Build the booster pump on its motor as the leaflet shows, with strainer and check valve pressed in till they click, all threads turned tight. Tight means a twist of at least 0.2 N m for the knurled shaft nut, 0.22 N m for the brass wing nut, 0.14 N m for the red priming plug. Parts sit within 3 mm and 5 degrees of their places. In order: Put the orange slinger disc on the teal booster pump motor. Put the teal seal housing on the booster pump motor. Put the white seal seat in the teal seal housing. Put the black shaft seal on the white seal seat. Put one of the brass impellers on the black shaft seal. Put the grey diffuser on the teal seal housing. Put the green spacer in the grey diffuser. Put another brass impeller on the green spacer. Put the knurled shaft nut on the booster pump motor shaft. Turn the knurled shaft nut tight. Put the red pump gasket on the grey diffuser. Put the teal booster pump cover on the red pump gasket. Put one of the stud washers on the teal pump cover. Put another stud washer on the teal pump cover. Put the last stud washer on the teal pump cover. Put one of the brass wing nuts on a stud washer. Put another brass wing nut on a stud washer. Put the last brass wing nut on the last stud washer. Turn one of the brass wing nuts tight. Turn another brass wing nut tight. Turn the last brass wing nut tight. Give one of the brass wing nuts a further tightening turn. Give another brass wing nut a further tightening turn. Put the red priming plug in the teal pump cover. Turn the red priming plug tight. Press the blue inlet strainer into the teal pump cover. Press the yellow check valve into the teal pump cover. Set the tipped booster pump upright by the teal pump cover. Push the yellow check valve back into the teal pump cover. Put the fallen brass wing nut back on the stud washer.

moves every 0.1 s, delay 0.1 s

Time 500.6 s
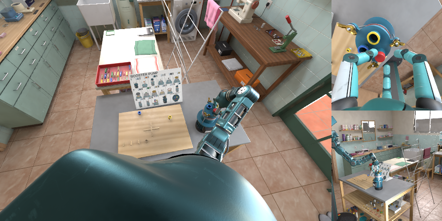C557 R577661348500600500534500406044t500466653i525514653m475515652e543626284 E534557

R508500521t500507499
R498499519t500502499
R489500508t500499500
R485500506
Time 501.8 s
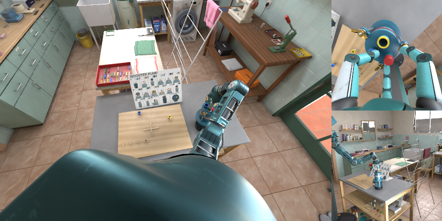C557 R569661356501600500533500406054t500471652i541524656m474515653e538625289 E534557

R493501488i479488495
R492500489i494497498
R490500491i494496498
R503500498i492496498
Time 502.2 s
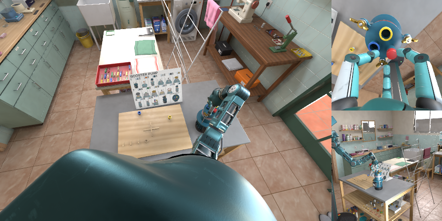C557 R568661351500600500534500406046t500471652i530517653m474515653e537628285 E534557

R517500505i491495498
R517500507i492495498
Ri499499500
Ri502501501
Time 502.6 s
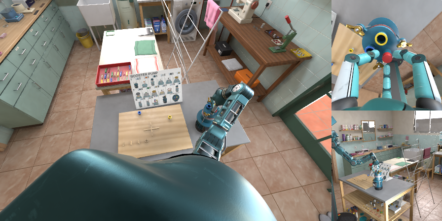C557 R573662353500600500534500406039t500471652i522513651m474515653e541626287 E534557

Ri504502501
hold
hold
R500501500t500505500i496498500m504497500
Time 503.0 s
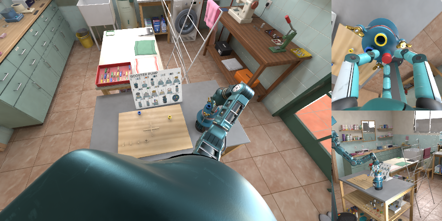C557 R573661353500600500534500406041t500471652i525514652m474515653e541626287 E534557

R501502500500496500500
R501501500500483500500t500505500m505497500
R500500500500470500500t500504499i495497498m505497498
R500500500500463500500t500511496i486492494m515492494
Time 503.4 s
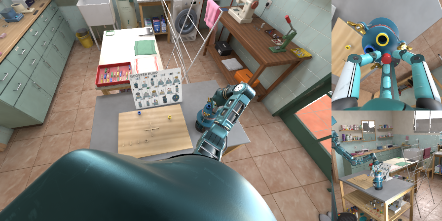C557 R573662352500600500549500413032t500476652i521512652m479512653e542625287 E534557

R500499500500462500500t500502499i497498499m503498499
R500499500500462500500t500497501i503502502m497502502
R500499501500464500500i505503503
R500500500500477501500t500497502m496502502
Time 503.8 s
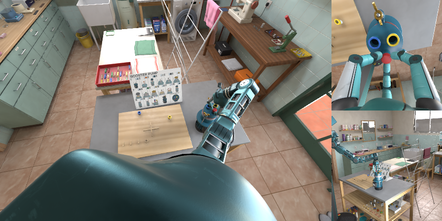C557 R573662352500600500588500452026t500478652i518510651m482511652e547617292 E534557

R500500500t500499501m499501501
Rm500500499
Rm501500499
Rt500504499i497498499m504498499
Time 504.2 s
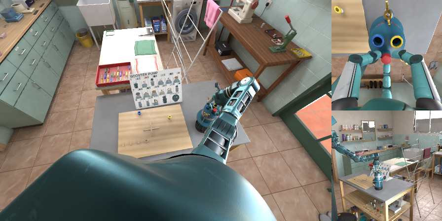C557 R573662352499600500593501464031t500476653i520512653m480512653e549613295 E534557

Rt500506499i495497499m504498500
R500500500500501499500t500506500
R500500500500502499500t500505500i496498500m504498500
R500500500500502500500t500499500i496498500m499500500
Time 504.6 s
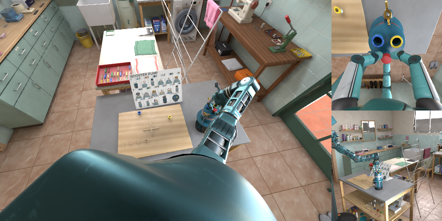C557 R573662352500600500593500463023t500480653i517510652m482510653e548613295 E534557

R500500500500502500500t500505497i495497497m506497497
R501501500500505500500t500515493i483490490m517490490
R500501500500522500500t500519490i479488486m522487486
R500500500500541500500t500518491m521488487
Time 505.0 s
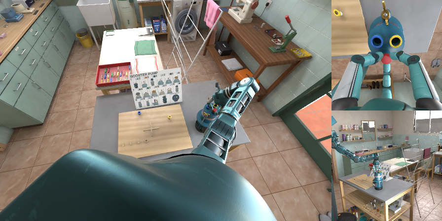C557 R573662352500600500590500456019t500482652i515509652m484509652e548614294 E534557

R500500499500551500500t500519490i478487485m524486485
R500499500500552500500t500522488i475486483m526485483
R500499500500553500500t500524487i473484481m528484481
R500500500500553500500m528483480
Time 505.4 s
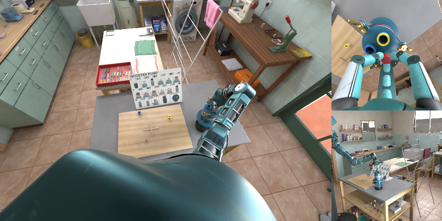C557 R573662352500600499539499408018t500483652i514508651m484509652e542624288 E534557

R499500500500553499500
R499500500500550499500i474485481
R499500501501533499500
hold
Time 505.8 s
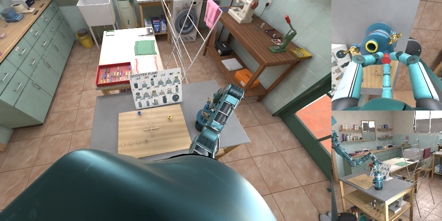C557 R573662352500600500470500405018t500483652i513508651m484509652e535630285 E534557

hold
Rt500524486i475486482m529483480
Rt500519490i481489487m522486486
Rt500506497i493496496m508495496
Rt500499500i501500500m499500500
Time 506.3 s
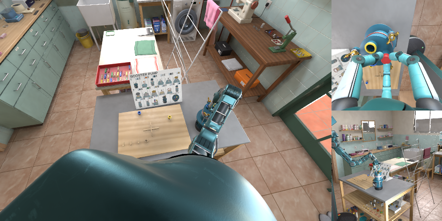C557 R573662352500600501465501406018t500482652i513508651m484509652e534631285 E534557

Rt500499500i501501500
Rt500499500i501501500m499501500
Rt500498500i501501500m499501500
Rt500496500i502501500m498501500
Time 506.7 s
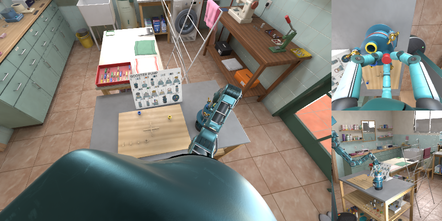C557 R573662352501600501464501407023t500480652i516509652m481511652e534631285 E534557

Ri502501499m498501499
Ri502501499
Rm500500499
R499498500i501501501m500500501
